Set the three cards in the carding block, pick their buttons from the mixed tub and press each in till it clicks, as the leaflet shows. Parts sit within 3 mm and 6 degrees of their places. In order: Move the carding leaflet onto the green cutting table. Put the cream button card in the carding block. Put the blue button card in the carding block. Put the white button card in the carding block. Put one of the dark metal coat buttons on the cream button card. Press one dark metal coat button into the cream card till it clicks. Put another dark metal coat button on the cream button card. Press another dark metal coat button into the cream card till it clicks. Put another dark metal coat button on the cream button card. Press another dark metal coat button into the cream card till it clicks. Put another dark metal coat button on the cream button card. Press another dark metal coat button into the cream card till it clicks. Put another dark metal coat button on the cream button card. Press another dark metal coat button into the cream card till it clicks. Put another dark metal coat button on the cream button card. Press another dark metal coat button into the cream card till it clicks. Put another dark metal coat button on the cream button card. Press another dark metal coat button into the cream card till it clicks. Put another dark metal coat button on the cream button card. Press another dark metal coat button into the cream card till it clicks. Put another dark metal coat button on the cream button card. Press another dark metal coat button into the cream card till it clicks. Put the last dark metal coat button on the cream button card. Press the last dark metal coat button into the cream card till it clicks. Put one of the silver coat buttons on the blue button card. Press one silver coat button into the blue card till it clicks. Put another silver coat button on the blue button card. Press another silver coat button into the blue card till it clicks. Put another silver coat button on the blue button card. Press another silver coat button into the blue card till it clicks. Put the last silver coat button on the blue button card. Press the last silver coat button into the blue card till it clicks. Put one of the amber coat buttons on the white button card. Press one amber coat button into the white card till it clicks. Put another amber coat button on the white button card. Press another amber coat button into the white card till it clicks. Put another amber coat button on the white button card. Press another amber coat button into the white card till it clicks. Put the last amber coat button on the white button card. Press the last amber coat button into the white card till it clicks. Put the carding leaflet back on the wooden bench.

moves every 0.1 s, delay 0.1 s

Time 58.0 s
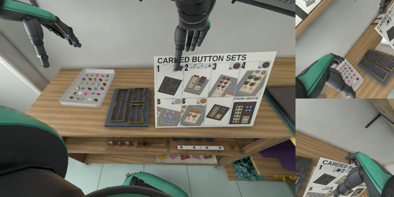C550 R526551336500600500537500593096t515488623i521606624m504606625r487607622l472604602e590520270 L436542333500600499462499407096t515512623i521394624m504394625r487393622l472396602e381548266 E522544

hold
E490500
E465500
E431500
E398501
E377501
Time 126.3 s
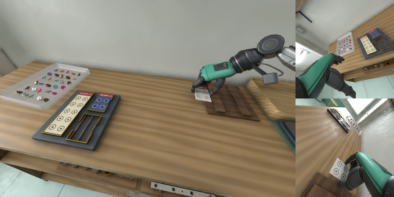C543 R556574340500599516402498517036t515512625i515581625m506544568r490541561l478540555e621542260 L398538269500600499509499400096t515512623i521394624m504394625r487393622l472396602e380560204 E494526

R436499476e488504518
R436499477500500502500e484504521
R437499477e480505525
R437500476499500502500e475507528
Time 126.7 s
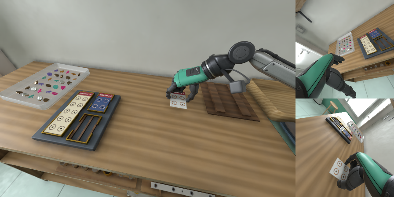C543 R530574330499599515401496517036t515512625i515581625m506544568r490541561l478540555e616544268 L398539269500600499509499400096t515512623i521394624m504394625r487393622l472396602e380560204 E494526

R437500476
R436498477
R436499476500500501500
R437499476
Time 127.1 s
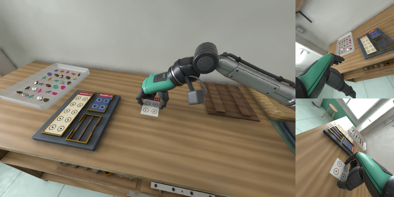C543 R504574321498599514402495517036t515512625i515581625m506544568r490541561l478540555e604547280 L398538269500600499509499400096t515512623i521394624m504394625r487393622l472396602e380560204 E494526

R437499476500500502500e453502527
R437499477e450499524
R437499477
R439499477499500501500
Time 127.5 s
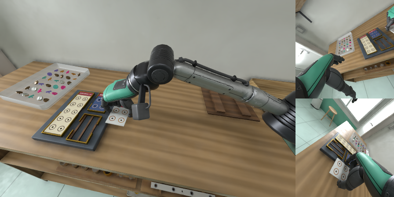C543 R478574311496599514402494517036t515512625i515581625m506544568r490541561l478540555e585548291 L398538269500600499509499400096t515512623i521394624m504394625r487393622l472396602e380560204 E494526

R447502480
R459505485500500502500
R477507492
R491507497
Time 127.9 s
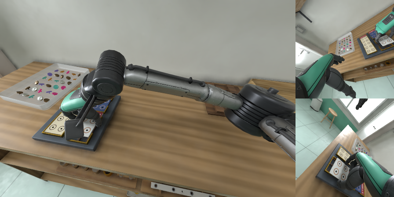C543 R456575303496599513402493517036t515512625i515581625m506544568r490541561l478540555e565548296 L398539269500600499509499400096t515512623i521394624m504394625r487393622l472396602e381560204 E494526

R499504500
hold
hold
hold
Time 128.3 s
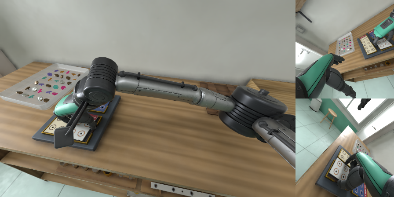C543 R453577302495599513402492517036t515512625i515581625m506544568r490541561l478540555e563550296 L398539269500600499509499400096t515512623i521394624m504394625r487393622l472396602e380560204 E494526

hold
hold
R501500499
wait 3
R500502501499500498500
R500505501499500497500
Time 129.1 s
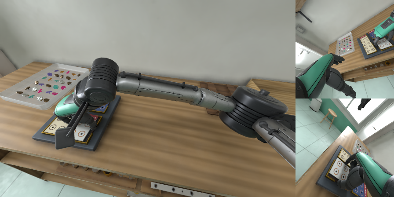C543 R454577302494599513402492517036t515512625i515581625m506544568r490541561l478540555e563550296 L398539269500600499509499400096t515512623i521394624m504394625r487393622l472396602e380560204 E494526

R500505500
R501504500500499499500
R503502502
R505501503500500499500
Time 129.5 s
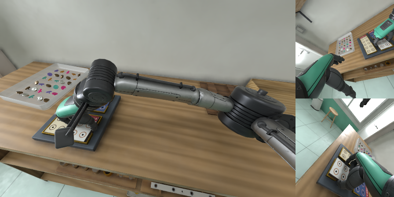C543 R454579302497599513401495516036t515512625i515581625m506544568r490541561l478540555e562550296 L398539269500600499509499400096t515512623i521394624m504394625r487393622l472396602e380560204 E494526

R503500502499500497500
R501500501499500495500
R499500500501500496500
R499500500502500497500
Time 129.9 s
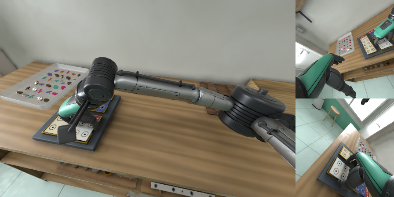C543 R455579303501599512401499516036t515512625i515582625m506544568r490541561l478540555e561549296 L398539269500600499509499400096t515512623i521394624m504394625r487393622l472396602e380560204 E494526

hold
hold
R500500500
hold
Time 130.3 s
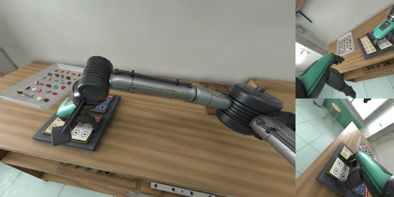C543 R455579303504599513401502516036t515512625i515582625m506544568r490541561l478540555e560548297 L398539269500600499509499400096t515512623i521394624m504394625r487393622l472396602e380560204 E494526

Rt500502499i501496500
Rt500501500i500499500
Rt500499500i500501500
Ri500502500
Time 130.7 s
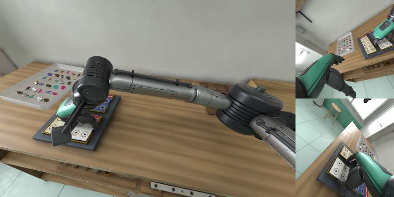C543 R455579303504599513401502516037t515511624i515582625m506544568r490541561l478540555e560548297 L398539269500600499509499400096t515512623i521394624m504394625r487393622l472396602e380560204 E494526

Rt500498500i500502500
Rt500498500i500503500
Rt500494500i500506500m500500501r500500501l500500501
Rt500493500i500507500m500500503r500500502l500500502
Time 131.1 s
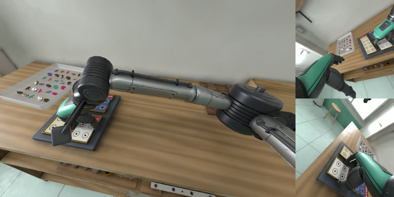C543 R455579303504599513401502516040t515509625i515585625m506544568r490541561l478540555e560548297 L398539269500600499509499400096t515512623i521394624m504394625r487393622l472396602e380560204 E494526

Rm500500504r500499503
Ri500502500m500500504r500499503
Rm500500503r500499503l500500502
Rr500500502
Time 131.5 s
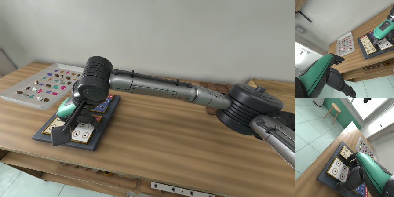C543 R455579303504599513401502516049t515503625i515591625m506543573r490540564l478540557e560548297 L398539269500600499509499400096t515512623i521394624m504394625r487393622l472396602e380560204 E494526

Rm500500501
Rr500500501l501500501
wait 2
Rl500499501 Li499500500m500507500r500502500
Li497500500m500533494r500520501l501508504
Li495500500m501556473r501552487l503537506
Li495500500m502551457r502562458l507561486
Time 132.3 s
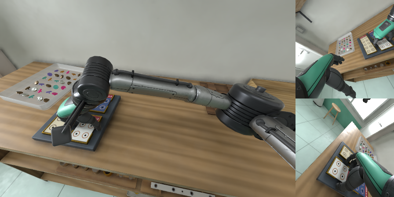C543 R455579303504599513401502516049t515503625i515591625m506543574r490540566l479539560e560548297 L398539269500600499509499400096t515512623i520394624m504405625r487399622l472397603e380560204 E494526

Lm502528460r502542447l506554460
Lm501508478r502515460l505527455
Lm501503492r501502486l501504473
Lm500501495r500500498l500500491
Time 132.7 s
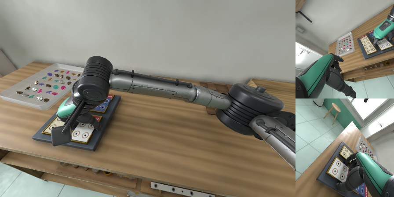C543 R455579303504599513401502516049t515503625i515591625m506543574r490540566l478539560e560548297 L398539269500600499509499400072t515512623i515395624m506456580r490460571l479462572e380560204 E494526

Lm500500496r500500498
Lr500499497l500500498
Lr500500498
Lr500500499l500500498
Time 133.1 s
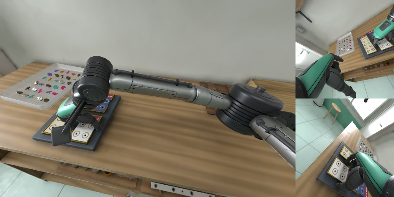C543 R455579303504599513401502516049t515503625i515591625m506543574r490540566l478539560e560548297 L398539269500600499509499400072t515512623i515395624m506456575r490460567l479461562e380560204 E494526

Lr500500499l500500498
hold
Lt500498501i500506502
R500496500 L502504503t500493502i500513502e501500496
R500492500 L504509508500501500500t500488501i500516501e501499491
R505486500500501500500 L507518516500502500500t500487501i500512500e502498485
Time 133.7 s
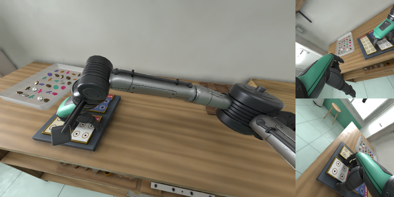C543 R455578303504599513401502516049t515503625i515591625m506543574r490540566l478539560e560548297 L399540270500600499509499400063t515508624i515404626m506456575r490460566l478461560e380560204 E494526

R511482500499503501500 L509527523500503500500t500490500i500509500e502499485
R526481502499508501500e524491500 L512534529500503500500i500511500e503501489
R543486504497512501500e539494497 L514539533501504500500i500511500e502502494
R557488505497516502500e552497491 L515537533501504500500t500499498i500511500
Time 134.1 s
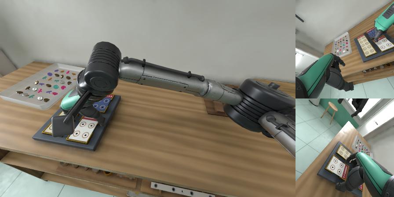C543 R462572303504599512403501523049t515503625i515591625m506543574r490540566l478539560e564545297 L403551280500600498505498400043t515495626i515419626m506456575r490460566l478461560e381559199 E494526

R565492505496518502500e559501484 L514535530501503500500t500493499i500512500
R568493505496519502500e561500477 L510526523501502500500t500490500i500506500e500501504
R569494505495519501500e561498471 L507518516501502500500t500489500i500506500e499503504
R567494505495518501500e557496467 L504509508t500489500i500504500e500502502
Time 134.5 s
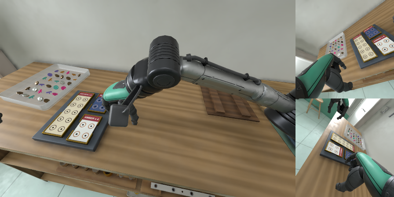C543 R488569306502600506412499547049t515503625i515591625m506543574r490540566l478539560e587545291 L407565291500600498501498400030t515488624i515430626m506457574r490460566l478461560e381558199 E494526

R563494505495517501500e552494464 L501504503t500489500
R550495503496514501500 Lt500489500
R535497502497510500500 Lt501494499i501509498m500500499r500500499
R518498502499505500500 L500499500t500499500i499500500m500500499r499500500
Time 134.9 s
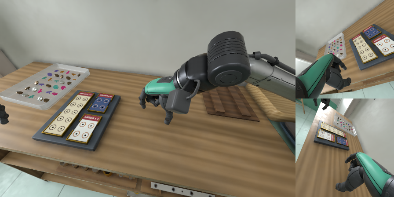C543 R511566307500600501424500565049t515503625i515591625m506543574r490540566l478539560e608543277 L408566292500600499500499400015t515475625i515434626m506457574r490460566l478461560e380558200 E494526

R507500501 Lt499498500i499498500m499500500r500500501
Lt499498500m500500501r500500501
Lt500498500i500498500
hold
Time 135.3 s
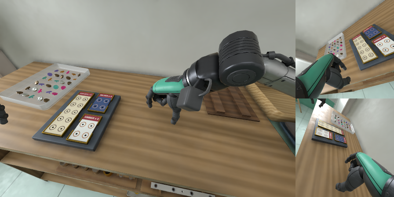C543 R514566307500600500426500567049t515503625i515591625m506543574r490540566l478539560e612542273 L408566292500600499500499400013t515473624i515434625m506456575r490460566l478461560e381558200 E494526

R500495499 L500496499501500500500
R500488499e497497498 L500488499e502496501
R500480499501500500500e495492495 L500480499e503488501
R500474499e495485493 L500472499501500500500e502478500
R501472498e494484494 L500471498e501476501
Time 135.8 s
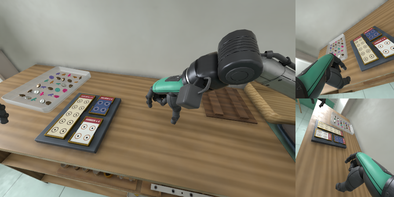C542 R514566309500600501426500567049t515503625i515591625m506543574r490540566l478539560e611545275 L408566294500600500500500400013t515473624i515434625m506456575r490460566l478461560e381561202 E494526

R501472500e494482495 L500473499e501476500
R500475501e495481494 L499475500e501475499
R500478500e496481493 L500478500e501476497
R500477499e496481493 L500477500e501475498
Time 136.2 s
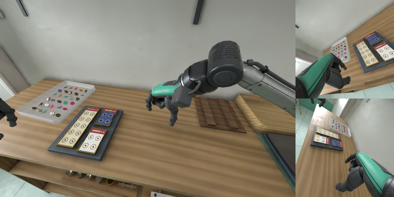C538 R513568316500600501426500567049t515503625i515591625m506543574r490540566l478539560e608551279 L407568300500600500500500400013t515473624i515434625m506456575r490460566l478461560e381564208 E494526

R500478500e496480493 L500478500e501475498
R500479500e496480494 L500478500e501475498
R500480500e496482494 L500479501e501477498
R500480501e495484494 L500480501e501478499
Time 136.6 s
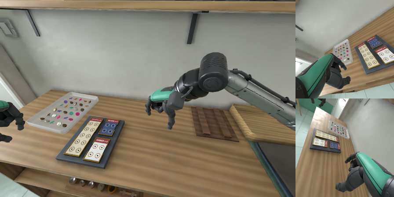C535 R512571321500600501426500567049t515503625i515591625m506543574r490540566l478539560e606555282 L406571305500600500500500400013t515473624i515434625m506456575r490460566l478461560e380566213 E494526

R500482501e495485494 L500482501e502480499
R500488501499500500500e496489493 L499488500499500500500e504485498
R500496500e496497496 L500496500
hold
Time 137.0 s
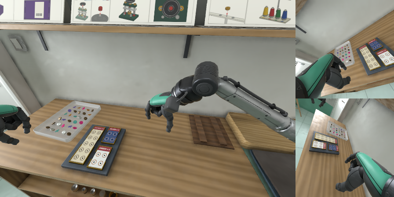C533 R512574326500600500426500567049t515503625i515591625m506543574r490540566l478539560e604560284 L406574310500600500500500400013t515473624i515434625m506456575r490460566l478461560e381568217 E494526

hold
R500498501
hold
hold
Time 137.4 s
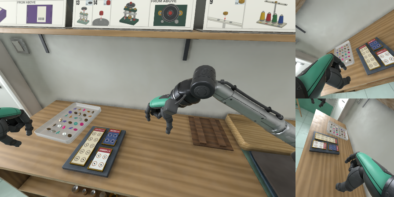C533 R512576326500600500426500567049t515503625i515591625m506543574r490540566l478539560e603561284 L406576310500600499500499400013t515473624i515434625m506456575r490460566l478461560e381569217 E494526

B500503499
R500499500 B500509495
B500516490
B500523485
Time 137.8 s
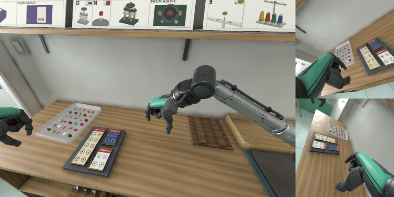C533 R511576326500600500426500567049t515503625i515591625m506543574r490540566l478539560e602561284 L406575310499600499500499400013t515473624i515434625m506456575r490460566l478461560e380569217 E494526

B501529482
B501535478
B501541474
B501546470
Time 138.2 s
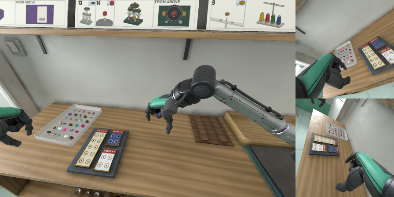C533 R512575326500600500426500567049t515503625i515591625m506543574r490540566l478539560e603561284 L406575310499600499500499400013t515473624i515434625m506456575r490460566l478461560e381569217 E494526

L498500500 B502551468
B502555466
B502558463
B503560461
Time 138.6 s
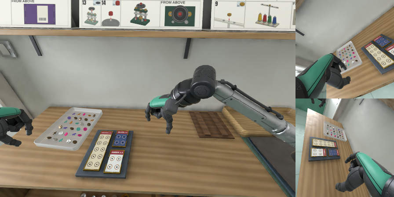C533 R512575326500600500426500567049t515503625i515591625m506543574r490540566l478539560e603561284 L406575310499600499500499400013t515473624i515434625m506456575r490460566l478461560e380569218 E494526

B503562460
B503564460
B502564460
B503564460
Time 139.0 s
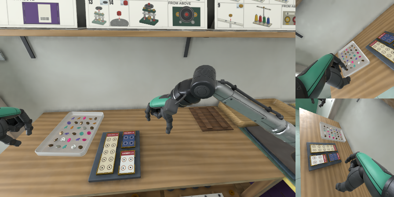C533 R512575326500600500426500567049t515503625i515591625m506543574r490540566l478539560e603561284 L406575310500600499500499400013t515473624i515434625m506456575r490460566l478461560e381569217 E494526

B503562460
B503561461
B502558464
B502554466
